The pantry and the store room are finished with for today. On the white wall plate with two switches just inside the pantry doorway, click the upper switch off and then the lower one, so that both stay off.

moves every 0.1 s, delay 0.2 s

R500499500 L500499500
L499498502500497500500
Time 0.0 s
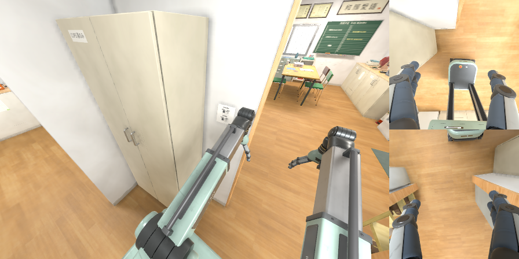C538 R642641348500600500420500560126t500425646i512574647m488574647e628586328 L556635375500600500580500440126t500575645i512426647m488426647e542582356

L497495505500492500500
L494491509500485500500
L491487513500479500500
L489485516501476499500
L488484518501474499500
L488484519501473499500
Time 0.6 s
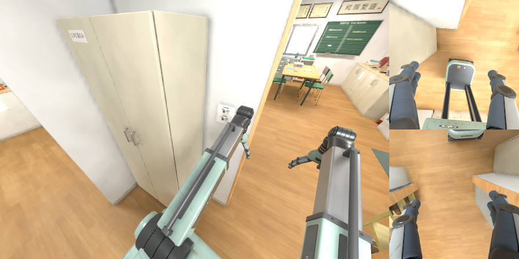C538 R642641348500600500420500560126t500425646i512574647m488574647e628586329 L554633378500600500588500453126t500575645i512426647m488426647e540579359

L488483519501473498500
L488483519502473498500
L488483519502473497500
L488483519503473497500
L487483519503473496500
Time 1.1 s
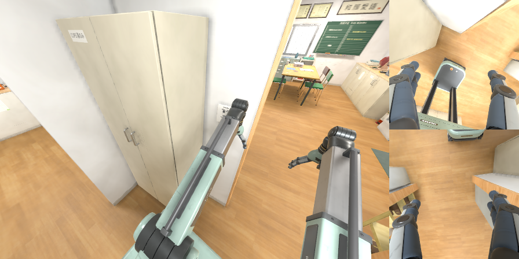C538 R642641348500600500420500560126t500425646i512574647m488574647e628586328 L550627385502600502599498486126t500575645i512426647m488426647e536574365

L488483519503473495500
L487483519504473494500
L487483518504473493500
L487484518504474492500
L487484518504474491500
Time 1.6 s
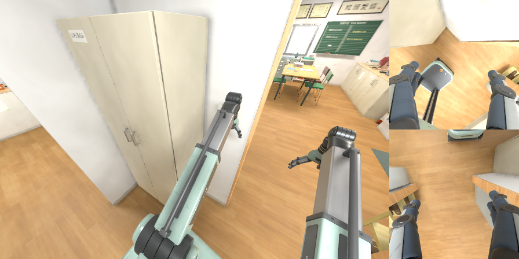C538 R642641348500600500420500560126t500425646i512574647m488574647e628586328 L546620393506600507597492521126t500575645i512426647m488426647e530569368

L488483518505475491500
L487483519505475490500
L488483518505476489500
L488484517505477488500
L489485516505479488500
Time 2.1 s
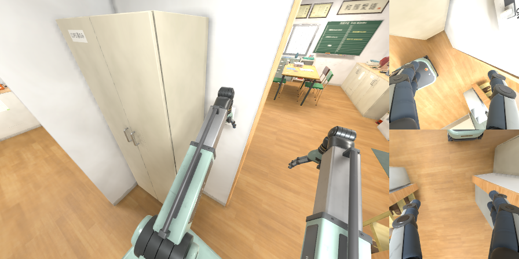C538 R642641348500600500420500560126t500425646i512574647m488574647e628586328 L541614400514598516583479551126t500575645i512426647m488426647e522565369

L490487513504482489500
L492490510504485490500
L495493507503490493500
L497496504502494496500
hold
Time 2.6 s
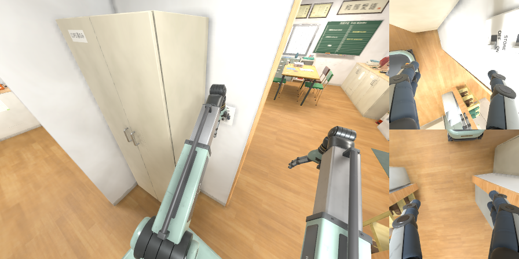C538 R642641348500600500420500560126t500425646i512574647m488574647e628586328 L537610406523594527564465568126t500575645i512426647m488426647e515564368

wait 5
L500499499
hold
hold
L504500506
L508502513500499499500
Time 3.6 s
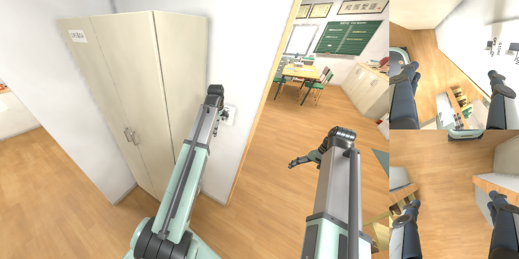C538 R642641348500600500420500560126t500425646i512574647m488574647e628586328 L537609406524593528561463570126t500575645i512426647m488426647e514564368

L512504520
L513506523
L511504523
L507502521
L500500518
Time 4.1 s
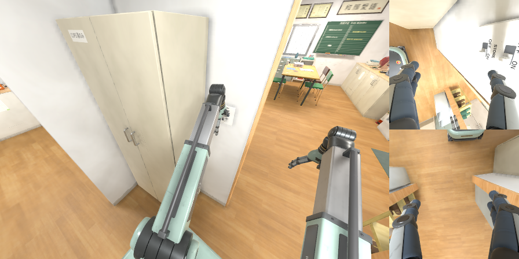C538 R642641348500600500420500560126t500425646i512574647m488574647e628586328 L541611413525593528560462571126t500575645i512426647m488426647e518565374

L493500515
L487499513
L483499512
L479499513
L476499515
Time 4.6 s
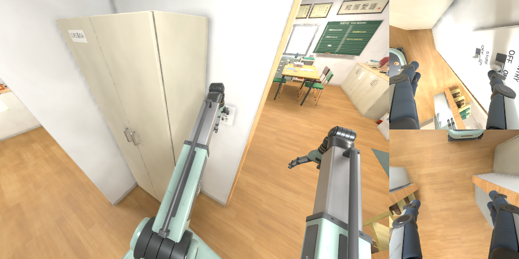C537 R642641348500600500420500560126t500425646i512574647m488574647e627586329 L540611418525593528561462569126t500575646i512426647m488426647e516565380

R498499501 L479499513
L484499510
hold
hold
hold
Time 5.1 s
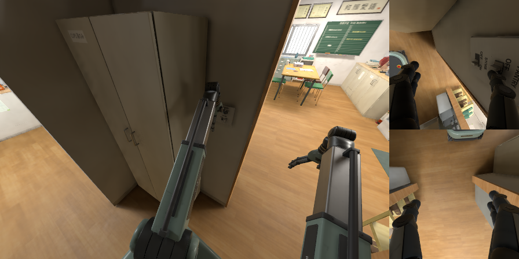C537 R642641348500600500420500560126t500425646i512574647m488574647e627586329 L536611421526593527564462567126t500575646i512426647m488426647e513565383

L498500500t500501499
L506502494
L512510488
L517520484
R500499500 L518530485t500500501
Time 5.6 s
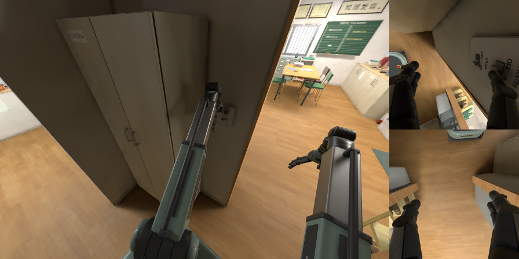C538 R642641348500600500420500560126t500425646i512574647m488574647e628586328 L537612419525593528562462569126t500576645i512426647m488426647e515565380

L514535490
L507533497t500499501
R499499500 L501527503
L495517507
L489509509
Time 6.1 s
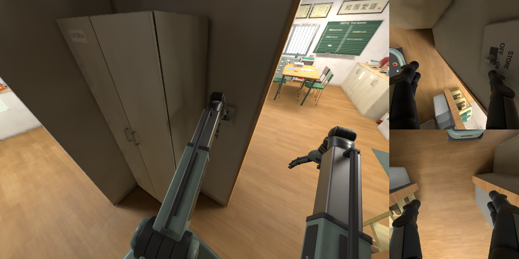C538 R642641348500600500420500560126t500425646i512574647m488574647e628586328 L542623416525593529560462571126t500575646i512426647m488426647e519575377

L485503510
R500499500 L483500510
L479500513
L476499515
R498499501 L479499513
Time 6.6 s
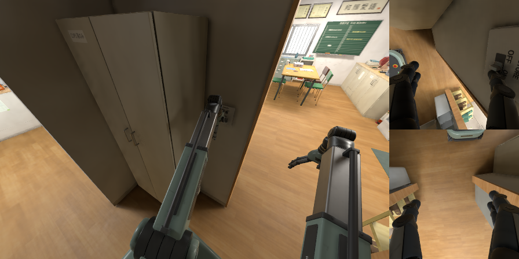C537 R642641348500600500420500560126t500425646i512574647m488574647e627586329 L538626419525593528562462569126t500575646i512426647m488426647e515577380

hold
R499499500
hold
Lt500499500
hold
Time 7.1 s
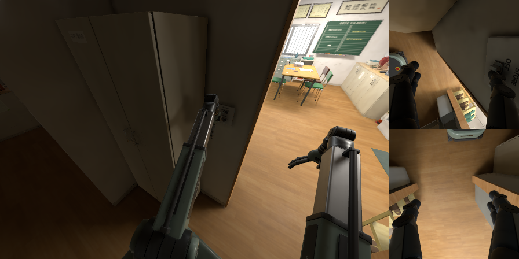C537 R642641348500600500420500560126t500425646i512574647m488574647e627586329 L536626421526593528564462567126t500576646i512426647m488426647e512577382

L491499505
L497499499t500499500
L502497491
R498499501 L501492479
L496485467t500497501
L489477456t500499501
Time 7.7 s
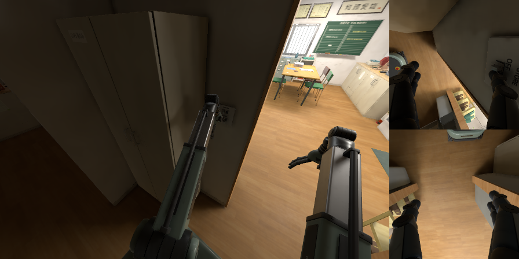C538 R642641348500600500420500560126t500425646i512574647m488574647e628586328 L536625418525593528562462569126t500576645i512426647m488426647e514577379

R500499499 L483471452
R500499500 L481470455t500501500
L482472462
L488481474
R500499500 L493489485
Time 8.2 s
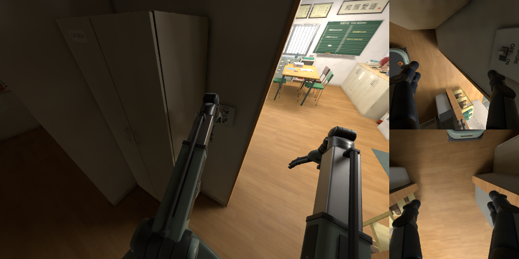C538 R642641348500600500420500560126t500425646i512574647m488574647e628586328 L531616402525592529560462571126t500575646i512426647m488426647e509570363

L497495494
hold
hold
hold
hold
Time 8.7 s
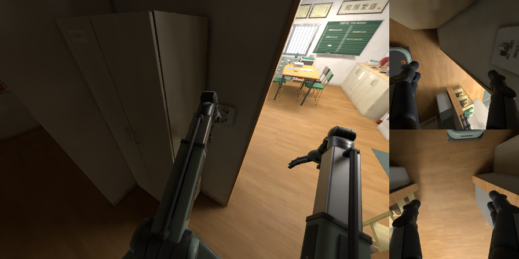C538 R642641348500600500420500560126t500425646i512574647m488574647e628586328 L530613399525593529560462571126t500575645i512426647m488426647e508568360

hold
hold
hold
hold
hold
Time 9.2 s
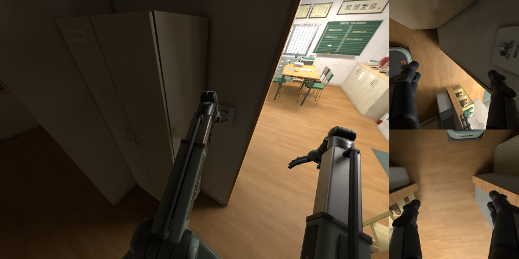C538 R642641348500600500420500560126t500425646i512574647m488574647e628586328 L530613399525593529560462571126t500575645i512426647m488426647e508568360

hold
hold
hold
hold
hold
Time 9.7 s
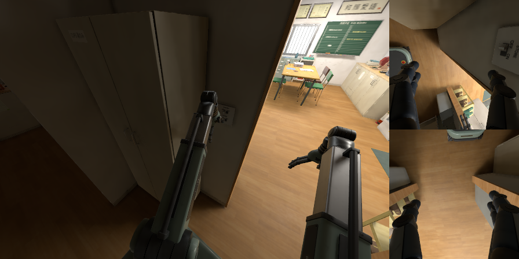C538 R642641348500600500420500560126t500425646i512574647m488574647e628586328 L530613399525593529560462571126t500575645i512426647m488426647e508568360

done
